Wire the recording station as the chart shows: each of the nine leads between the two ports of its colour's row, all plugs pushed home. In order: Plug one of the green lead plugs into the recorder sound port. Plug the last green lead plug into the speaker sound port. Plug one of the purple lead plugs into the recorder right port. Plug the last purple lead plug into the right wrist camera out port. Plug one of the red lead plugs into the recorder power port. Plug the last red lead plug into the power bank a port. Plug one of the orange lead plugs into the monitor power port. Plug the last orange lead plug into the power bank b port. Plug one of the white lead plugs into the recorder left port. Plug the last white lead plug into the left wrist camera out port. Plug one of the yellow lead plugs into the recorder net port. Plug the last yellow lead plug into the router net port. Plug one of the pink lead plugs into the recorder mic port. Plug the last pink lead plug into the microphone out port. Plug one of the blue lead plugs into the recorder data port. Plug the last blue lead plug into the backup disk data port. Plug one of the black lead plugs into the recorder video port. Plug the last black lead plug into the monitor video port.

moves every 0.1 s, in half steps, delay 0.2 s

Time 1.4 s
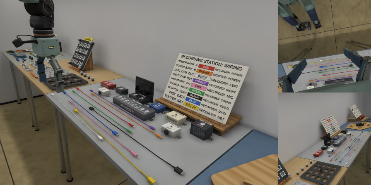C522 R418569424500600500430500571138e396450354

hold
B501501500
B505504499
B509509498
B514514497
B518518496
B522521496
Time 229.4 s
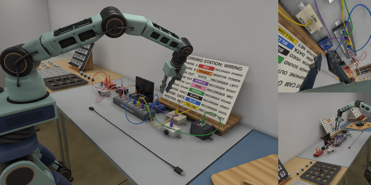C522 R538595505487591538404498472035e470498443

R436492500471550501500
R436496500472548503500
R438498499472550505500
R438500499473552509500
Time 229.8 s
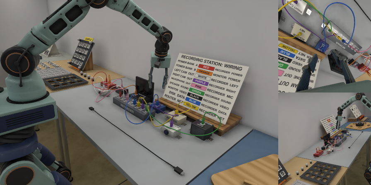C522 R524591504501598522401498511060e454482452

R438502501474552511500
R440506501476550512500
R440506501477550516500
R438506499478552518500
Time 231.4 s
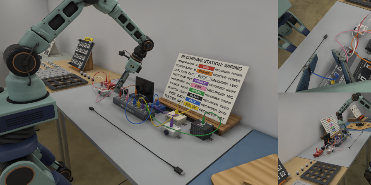C522 R471597504445583508513500599060e448484467

R435524502513550526500
R435528504514550521500
R433536502516550521500
R435542502515546519500
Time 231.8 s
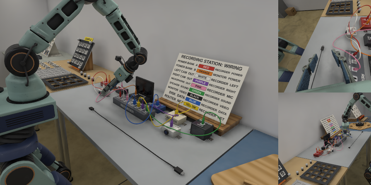C522 R456602504439570536550500586060e451482459

R444548500512536514500
R454546499508522508500
R469536500505510503500
R479528499
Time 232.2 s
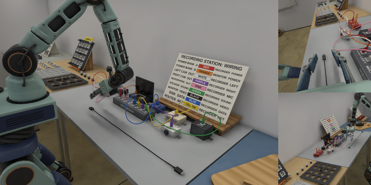C522 R442611504446558560575500567060e459487453

R487520499
R494512500
hold
R498502500
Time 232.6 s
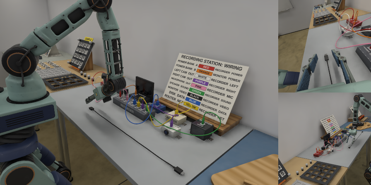C522 R438617504447557563576500565060e462491453

hold
R500500500
hold
hold
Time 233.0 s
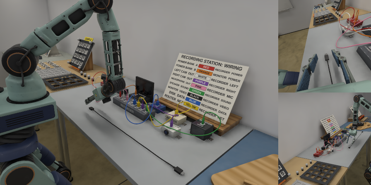C522 R438617504447557562576500565060e462491454

hold
R497510505500500500466
R492522508
R490530511
R490532511500502500500
R492534510e514530515
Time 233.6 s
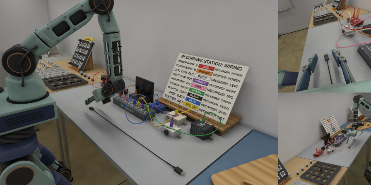C522 R437621505447557562576500565060e464495455

R494536508
R495528505
R499518502
R499510502
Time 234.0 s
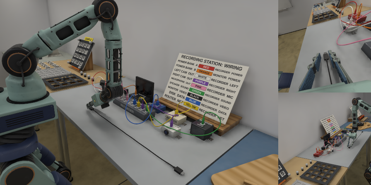C522 R435628507447557563576500565026e468501457

hold
R500502500
R500502500500500498474
hold
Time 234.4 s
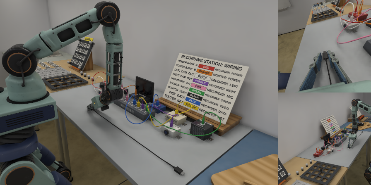C522 R435630507447557563576500564026e468503458

hold
R500500500
hold
hold
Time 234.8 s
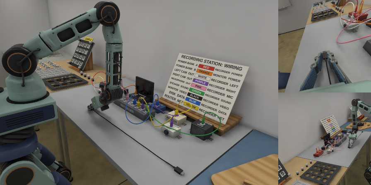C522 R435630507447558563576500565019e468502458

hold
hold
R500480500
R502458500498500499500
R509436502490500492500
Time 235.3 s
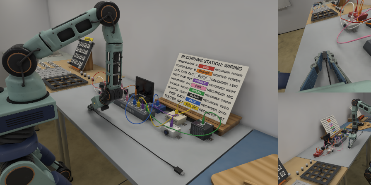C522 R435629507448558563577500564019e467501457

R514422505482500486500
R522412507472500480500
R533414508467498475500
R544422512462498472500
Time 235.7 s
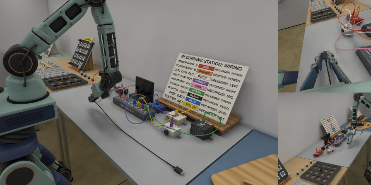C522 R438612508455571554577500564019e448478458

R553430514462500470500
R561438514459500469500
R569444514459500467500
R576454516458500465500
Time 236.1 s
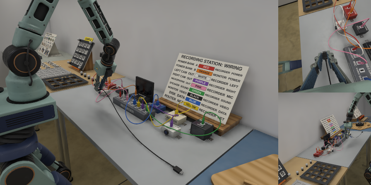C522 R450596510474591531577500564019e423464458

R579462517458502465500
R581466517456502466500
R585470518456502466500
R587476519459500467500
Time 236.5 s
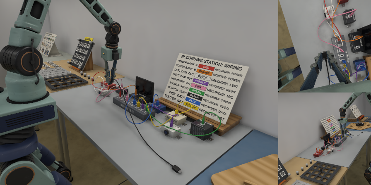C522 R466587514498600502577500564019e414465467

R587488519459500467500
R579518517459500467500
R564552515461500468500
R539584509466500471500
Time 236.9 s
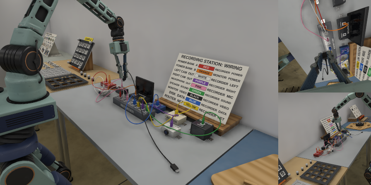C522 R484584519521594473578501563019e414477486

R513602501473498476500
R501594498484498485500
R500576498
R501558498
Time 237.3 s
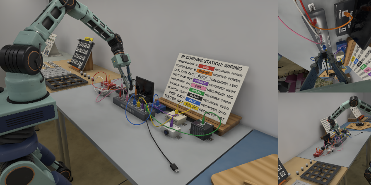C522 R489603520536582455578500563019e411496503

R501542498
R500524498
R500512498
hold
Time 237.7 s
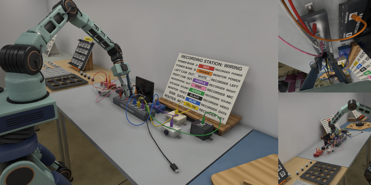C522 R489613520536582455578500563019e412501506

R500502500
hold
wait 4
R498508500500498498500
R496514501501498498500
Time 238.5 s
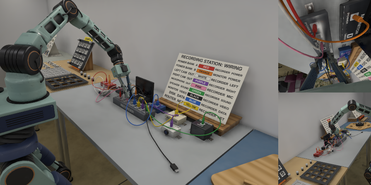C522 R489613520536582455578500563019e412502506

R498514500
R500510500
R500510500
R500510502
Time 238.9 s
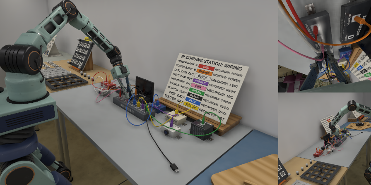C522 R489616520537582456577499564019e412503507

R500512502
R500514500
R500512500
hold
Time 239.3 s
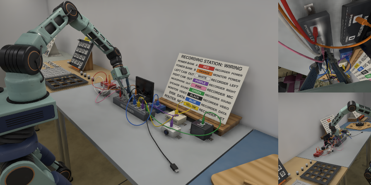C522 R489618520538582456577499564019e412504508

hold
R500512500
R500516500
R500520500
R500520500
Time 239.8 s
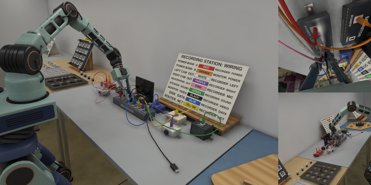C522 R489618520538581456577499564019e412505508

R500516500
hold
R500506500
R500498500
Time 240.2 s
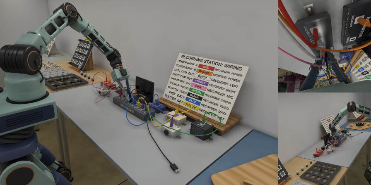C522 R489619520538581456577499564019e412506509

hold
hold
R500498500500500500515
R500498500500500500508
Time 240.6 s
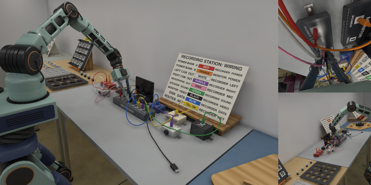C522 R489619520537582456577499564019e412505508

hold
hold
hold
hold
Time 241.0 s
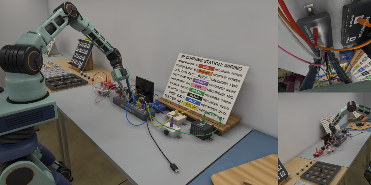C522 R489619520537582456577499564027e412505508

R492482510
R484460518500498500500
R480436526503490503500
R481422523508480506533
R488410509512468514500
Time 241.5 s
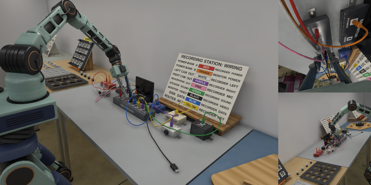C522 R486611523538583458575499566027e409499506

R497412488515460519500
R516436455516454521500
R529466427512454524500
R533486418511452526500
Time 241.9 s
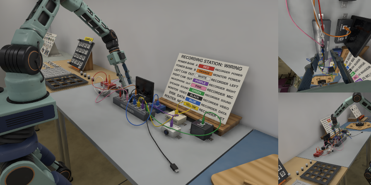C522 R486593521537591479552498585060e410477487

R531494416509450529500
R529498417507450529500
R528500421505450528500
R526502423501450529500
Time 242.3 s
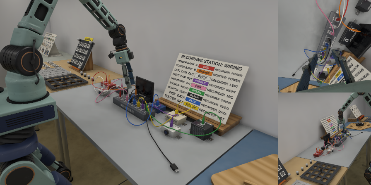C522 R493591502522598497517499599060e423467465

R528502421500448531500
R528506423497448530500
R526508423493448529500
R524506424490448527500
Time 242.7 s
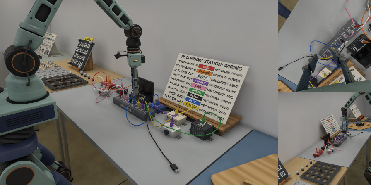C522 R499592486501600501479499598060e436469453

R527506425488450526500
R527508425485450524500
R526510423483448523500
R526510423479448522500
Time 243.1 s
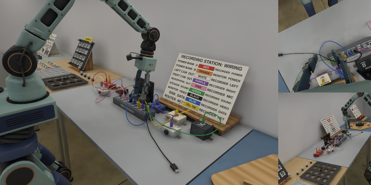C522 R505593469482598488442499582060e449477450

R526508423476450520500
R527510425475450517500
R528512421474448513500
R530514420474448511500
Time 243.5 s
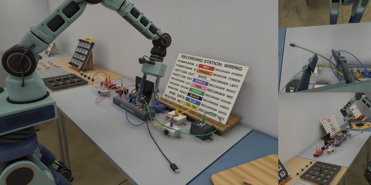C522 R511595452477591465415499553060e458485452

R530516420473450509500
R533518418470450505500
R533520418472450503500
R533526418471450501500
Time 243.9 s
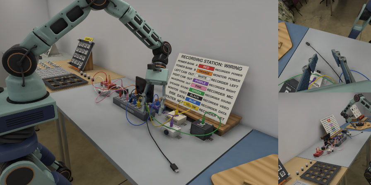C522 R518599434489579440401499517060e460489455

R534532413470450497500
R536540413474452494500
R535544417478456493500
R528546431482466494500
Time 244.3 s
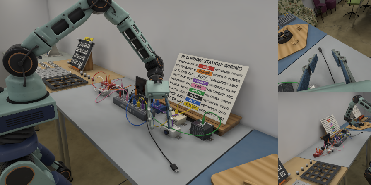C522 R526606415514565425402499481060e461492459

R520544450488478495500e518538516
R514538466495488495500
R508532475
R505520486
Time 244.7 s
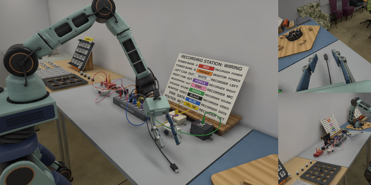C522 R531615402530557423407499463060e465501463

R502510493
R500504498
hold
hold
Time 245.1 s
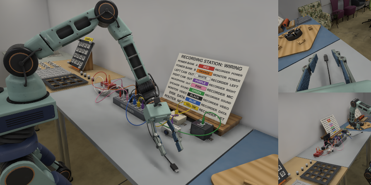C522 R532618400530557424407500463060e466503463

hold
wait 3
R505510495500500500466
R508522492
R508530490
